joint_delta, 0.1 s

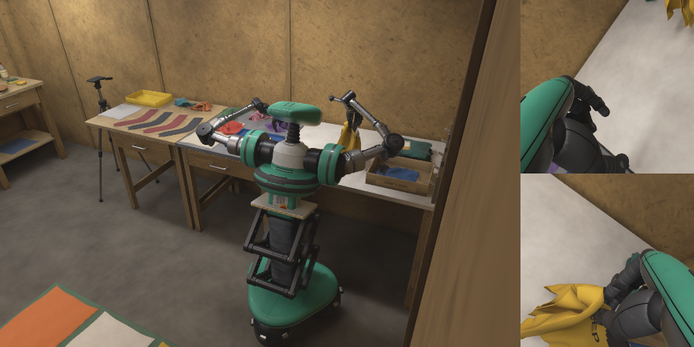R joints 112 49 -63 113 72 -105 64, 524 -163 248, -1 0 -100, 99 -14 -1, 0, tips 14 36 124, 20 51 126, 4 52 125, -13 48 122, -28 49 109. L joints 59 92 -18 132 102 -61 10, 448 228 201, 14 -10 -99, -81 57 -17, 33, tips 15 -13 125, 15 -80 126, 6 -43 74, -10 -40 66, -22 -39 60. Torso joints 141. Base. Camera -1395 -652 1164, 74 42 -53, 46 -89 -5

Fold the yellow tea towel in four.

R499513509502509511471501t504533484i499482492m501491495r500500500l500501500 L500500500500500499501501t500500500m500500500r500500500l501500500 B500500500
